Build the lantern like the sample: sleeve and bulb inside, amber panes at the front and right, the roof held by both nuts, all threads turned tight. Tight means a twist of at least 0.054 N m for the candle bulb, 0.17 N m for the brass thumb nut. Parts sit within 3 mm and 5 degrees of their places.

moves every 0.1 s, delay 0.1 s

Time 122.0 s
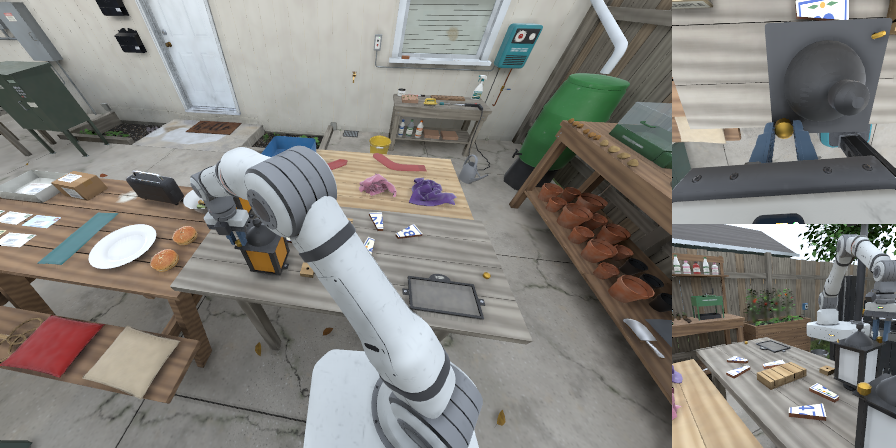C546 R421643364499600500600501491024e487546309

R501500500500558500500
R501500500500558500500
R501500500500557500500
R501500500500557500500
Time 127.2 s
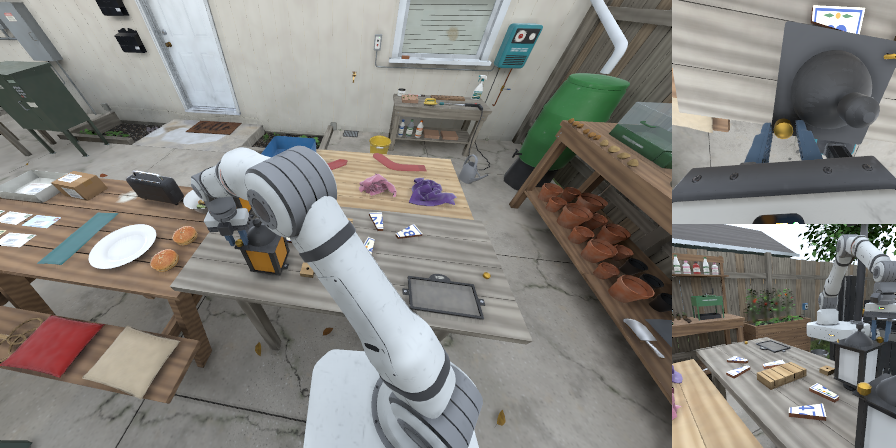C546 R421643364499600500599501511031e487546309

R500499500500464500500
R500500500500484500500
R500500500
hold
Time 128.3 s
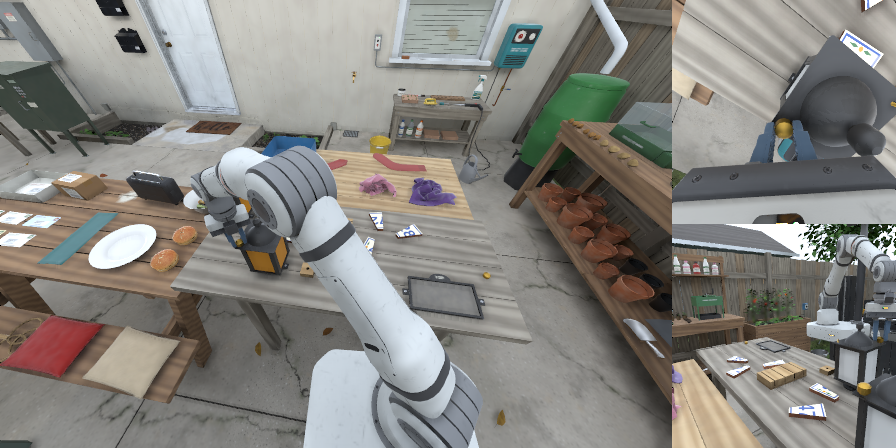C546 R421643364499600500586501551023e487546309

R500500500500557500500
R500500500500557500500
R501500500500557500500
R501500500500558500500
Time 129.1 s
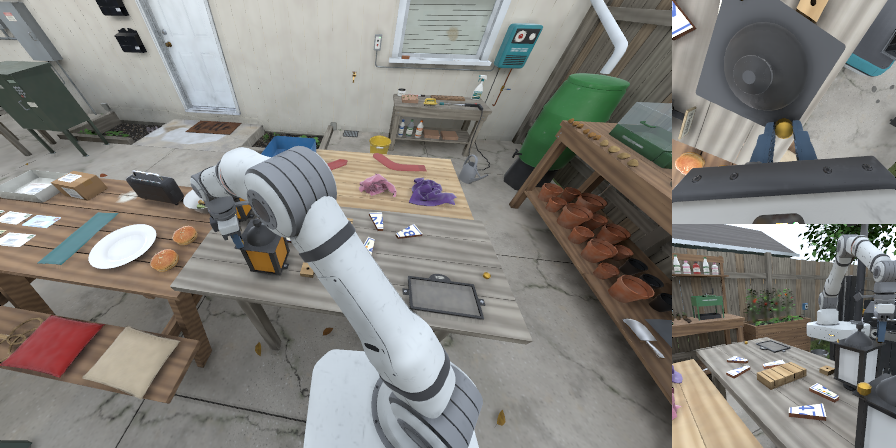C546 R421643364499600500534500406023e487547309

R501500500500557500500
R501500500500558500500
R501500500500558500500
R501500500500557500500
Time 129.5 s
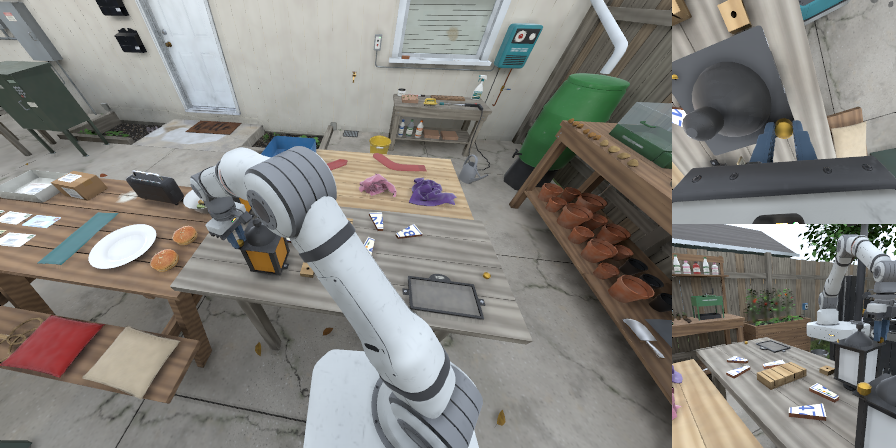C546 R421643364500600500453500412023e487547309

R501501499500557500500
R501501499500558500500
R501501499500558500500
R501501499500557500500
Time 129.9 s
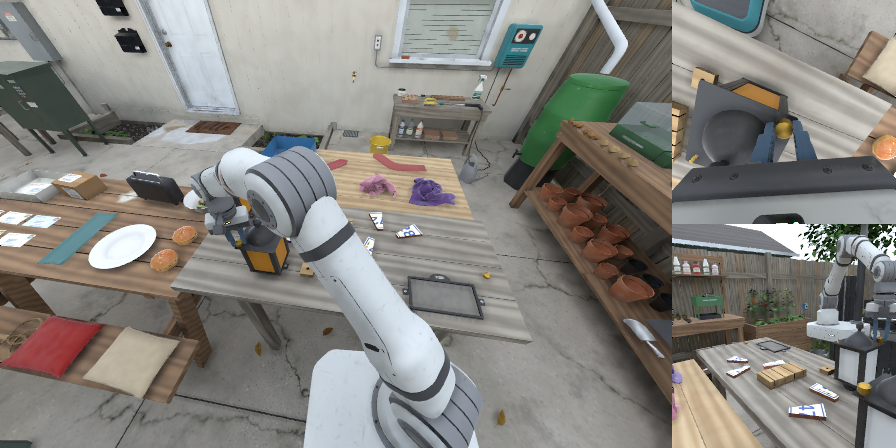C546 R421643364500600500406500465023e487547309

R501501499500557500500
R500501499500557500500
R500501499500557500500
R500501499500557500500
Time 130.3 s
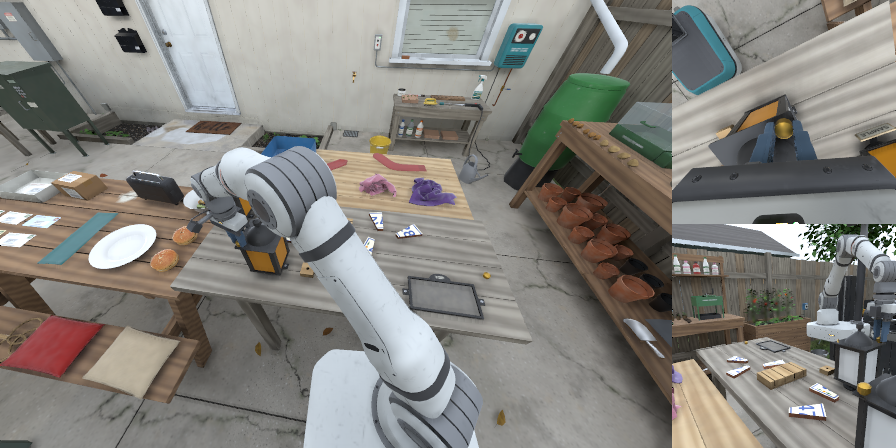C546 R421643364500600500416500555023e487547309

R500501499501558500500
R500501499501558500500
R500501499500557500500
R500501500500557501500
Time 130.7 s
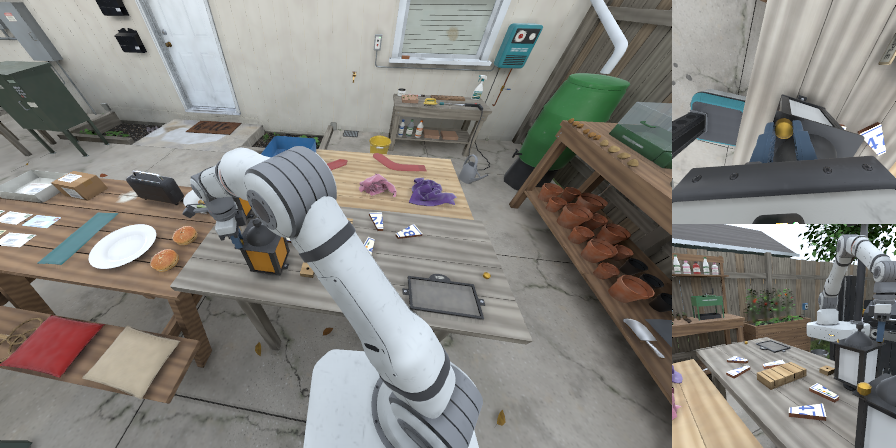C546 R421643364500600500474500597023e487547309

R500501500500554501510
R500501500500536500508
R500501500500512500500
R500500500500481500500
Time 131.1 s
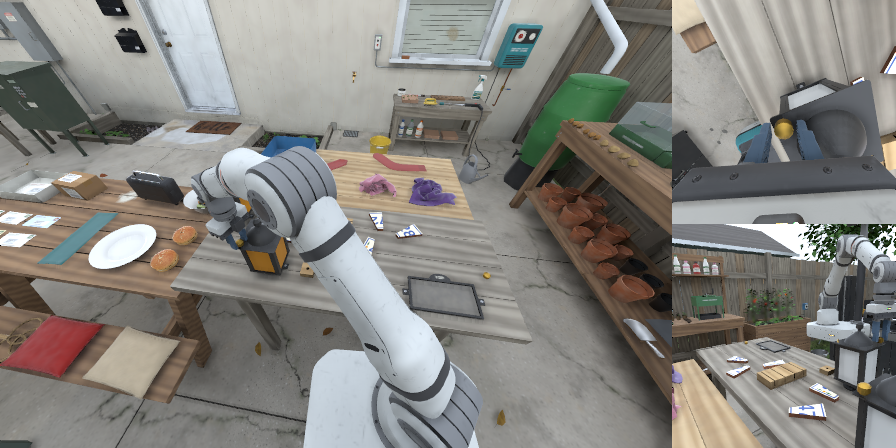C546 R421643364500600500545500589031e487547309

R500499500500457500500
R500499500500445500500
R500500500500443500500
R500500500500443500500
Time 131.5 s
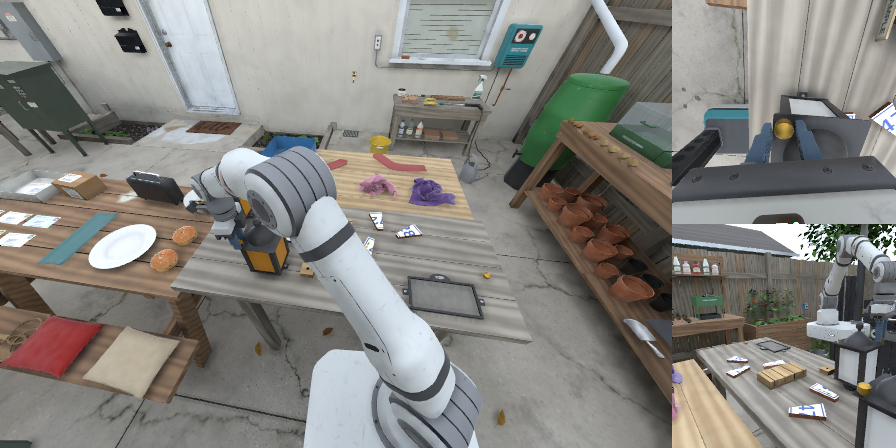C546 R421643364500600500486500599031e487547309

R500499500500443500500
R500499499500443500500
R500500499500442500500
R500500500500442500500
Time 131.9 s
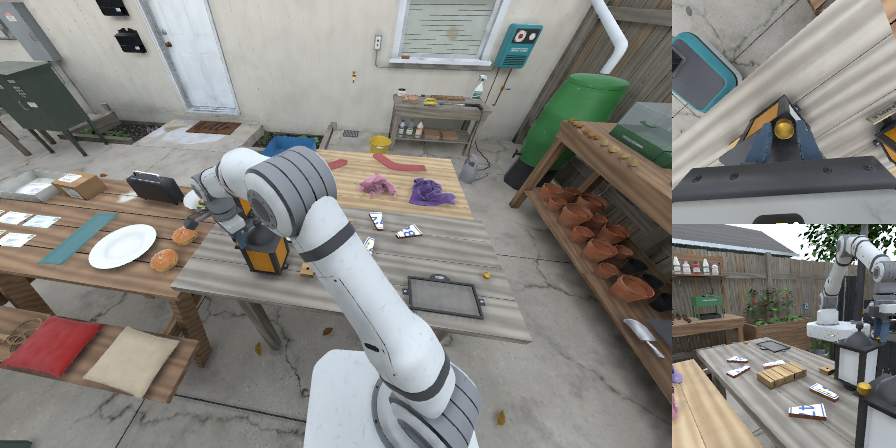C546 R421643364499600500418499557031e487546309

R500500500500443500500
R500500500500443500500
R500500500500443499500
R500500500500443499500
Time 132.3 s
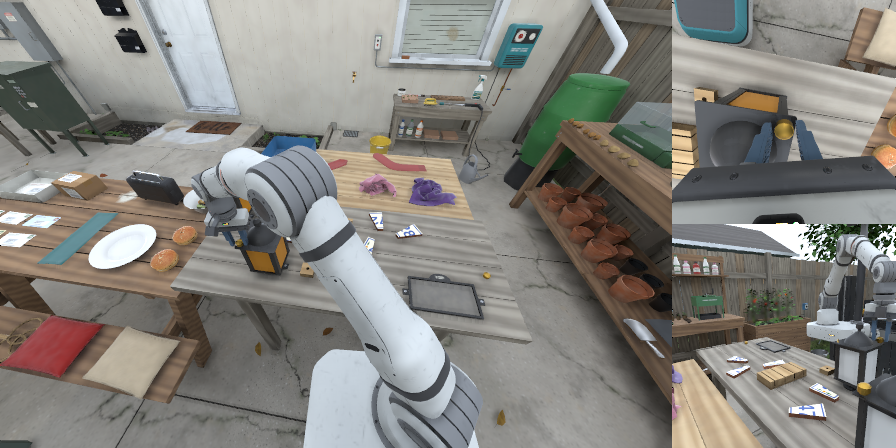C546 R421643364499600500403499477031e487546309

R500500500500443500500
R501499500500443500500
R501499500500442500500
R500500500500442500500
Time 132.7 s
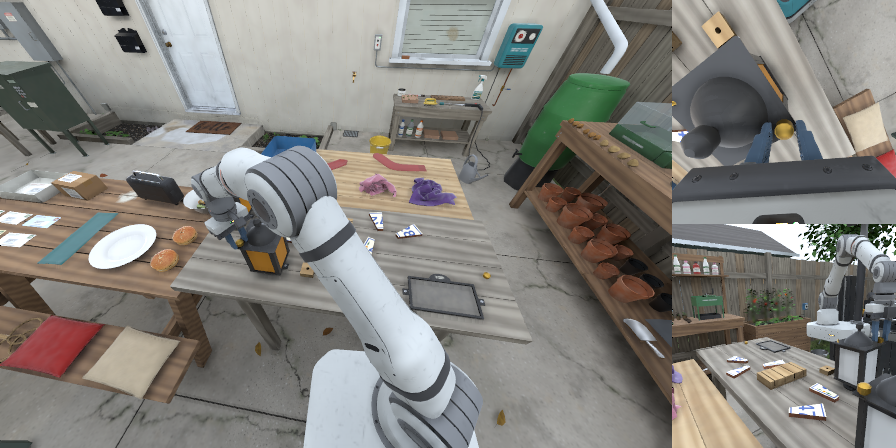C546 R421643364499600500442500418031e487546309

R500500500500443500500
R500500500500443500500
R500500500500443500500
R500500500500443500500
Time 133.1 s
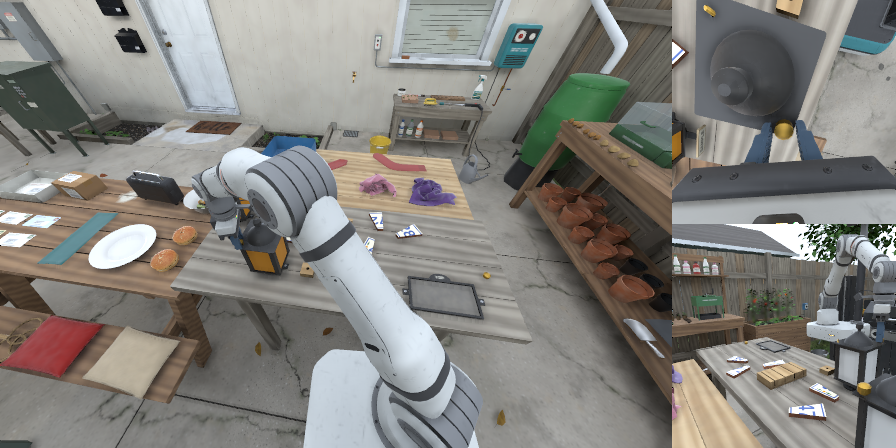C546 R421643364499600500532500405031e487546309

R500500500501443500500
R500500500501442500500
R500499499500442499500
R500500499500443499500
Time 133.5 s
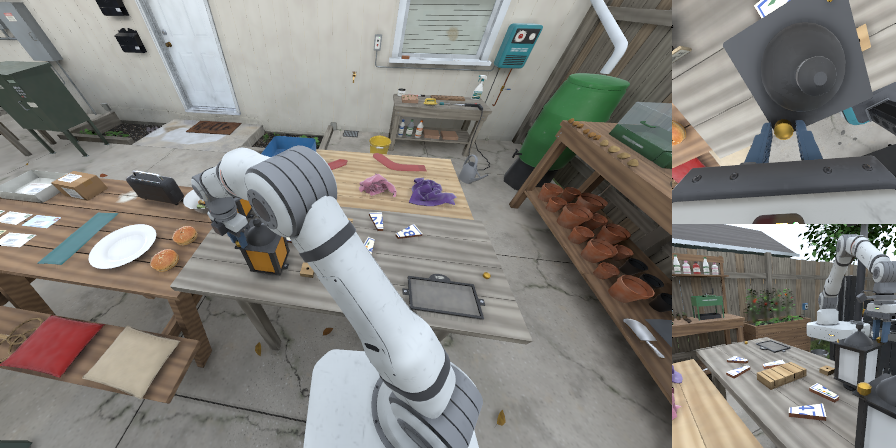C546 R421643364499600500592501460031e487546309

R500500500500443500500
R500500500500443500500
R500499500500446500488
R500500500500464500500
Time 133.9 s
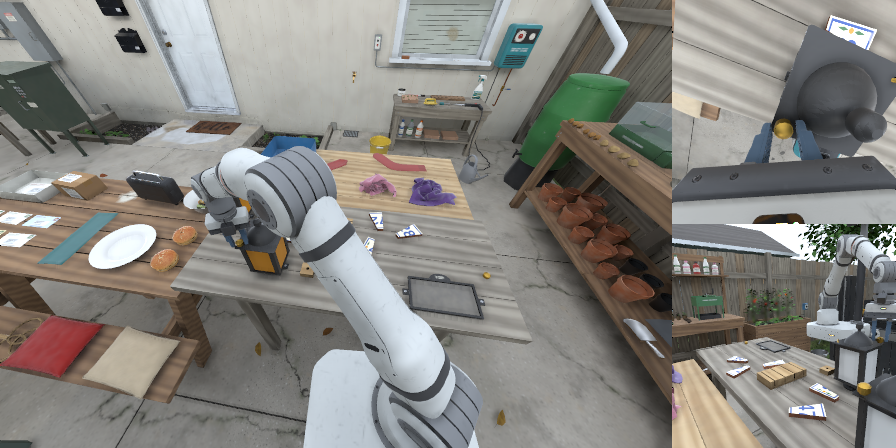C546 R421643364500600500592500540031e487547309

R500500500500484500500
hold
R500500500500499500500
hold
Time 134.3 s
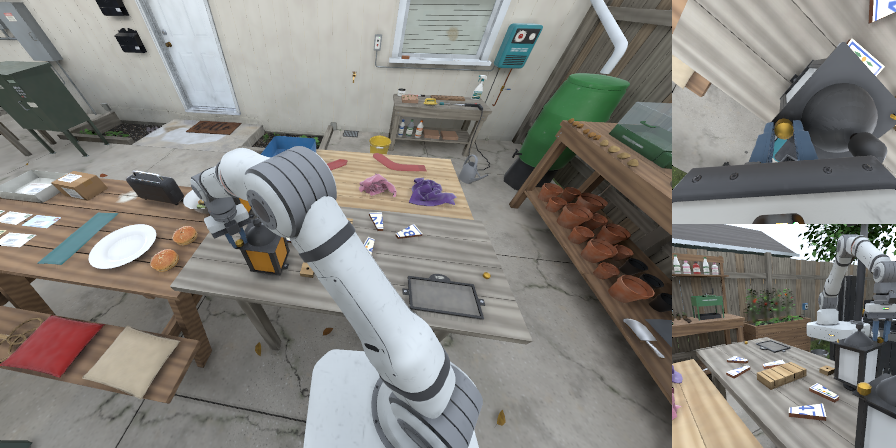C546 R421643364500600500580500560024e487547309

R500500500500500500494
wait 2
R500500500500523500500
R500500500500546500500
R500500500500557500500
R500500500500557500500
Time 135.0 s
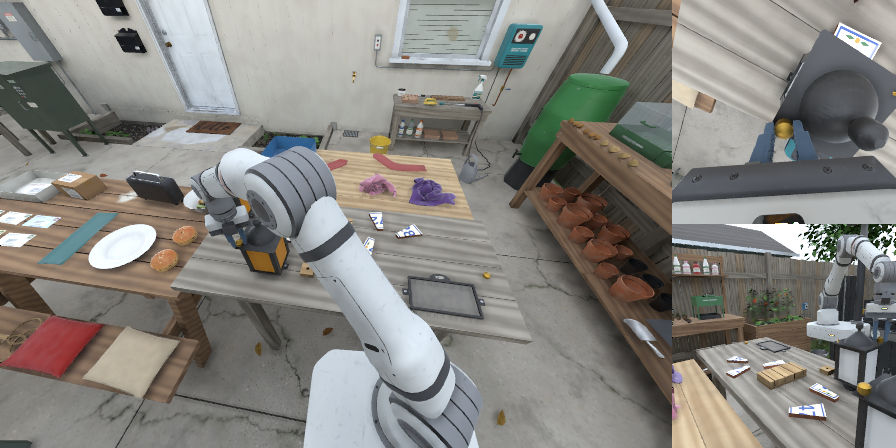C546 R421643364500600500595500532024e487547309

R500500500500557501500
R501500500500557501500
R501500500500558500500
R501500500500558500500
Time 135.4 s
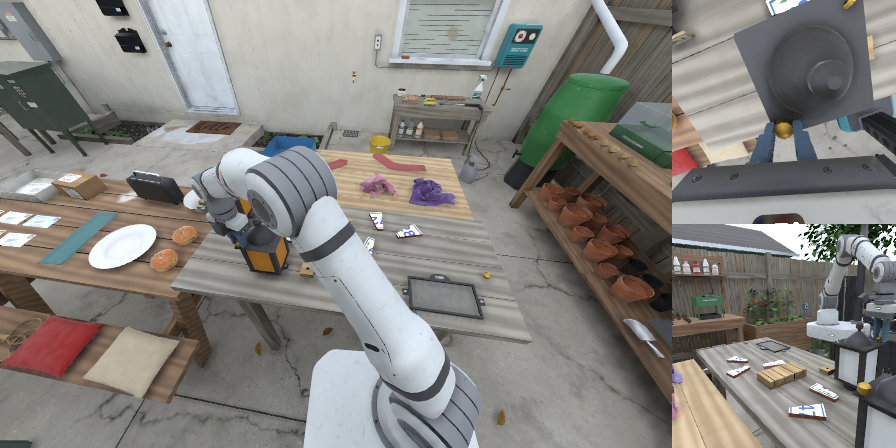C546 R421643364499600500588501452023e487546309

R501500500500557500500
R501500500500557500500
R501500500500557500500
R501500500500557500500
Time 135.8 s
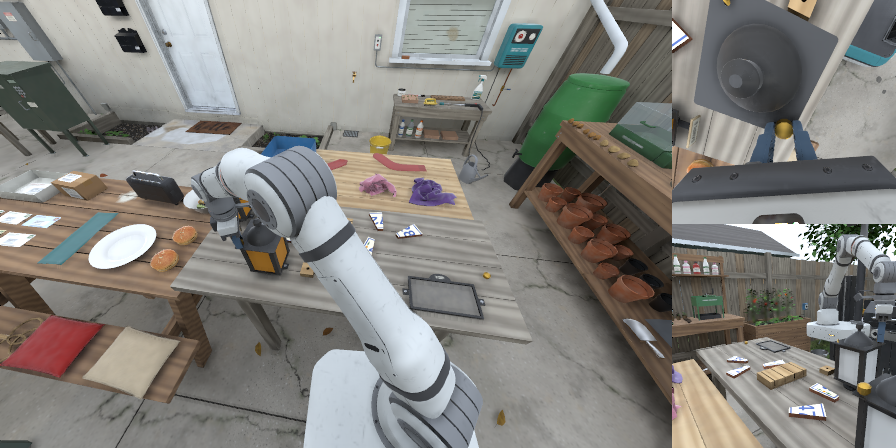C546 R421643364499600500524500403023e487546309

R501500500500558500500
R501500500500558500500
R501500500500557500500
R501500499500557501500
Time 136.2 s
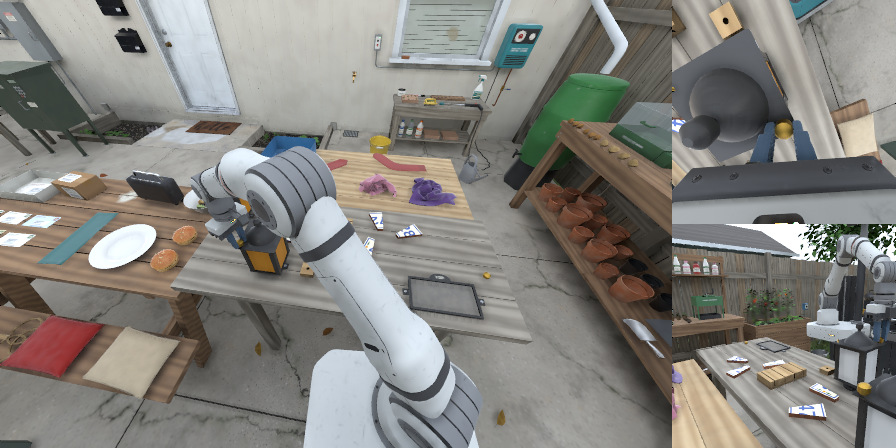C546 R421644364500600500444500417023e487547309

R501500499500557501500
R501500499500557500500
R501500499500558500500
R501500499500558500500
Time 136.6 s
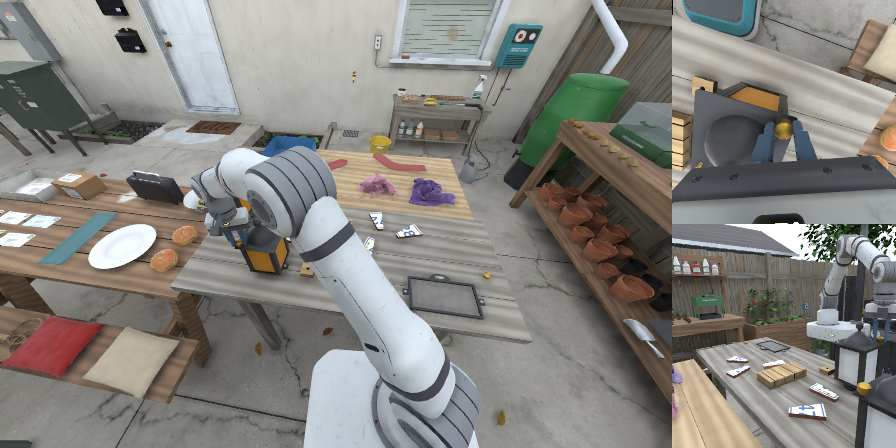C546 R421644364499600500401499485023e487546309

R500500499500557500500
R500500499500557501500
R500500499500557501500
R500500499500557501500
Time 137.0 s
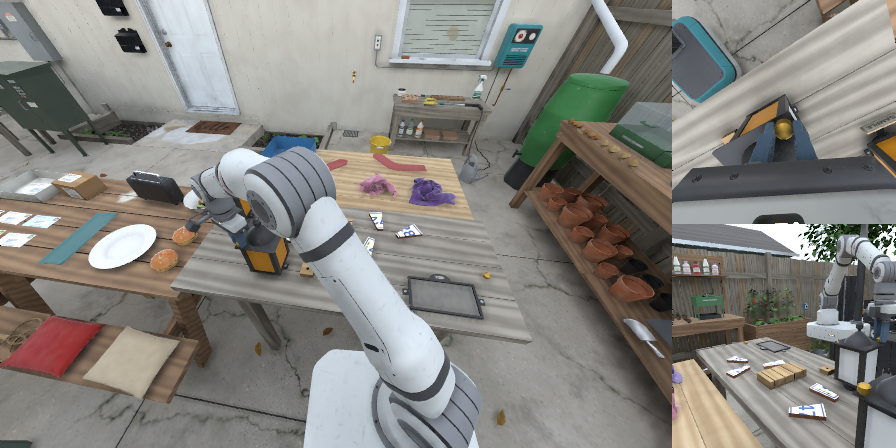C546 R421644364500600500422500563023e487547309

R500500499500557501500
R500500500500558500500
R500500500500558500500
R500500500500554500510
